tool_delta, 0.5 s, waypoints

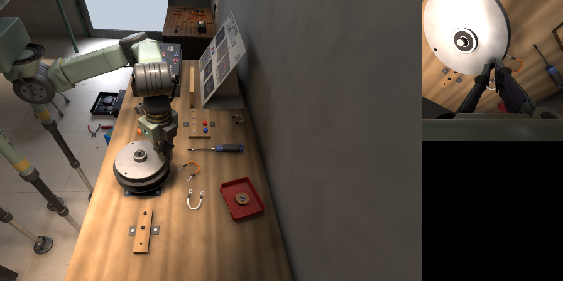R -102 515 420, 0 100 0, 65 0 76, 8. Camera 636, 5 73 68, 100 -7 0

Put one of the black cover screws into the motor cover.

R499498502500500537498
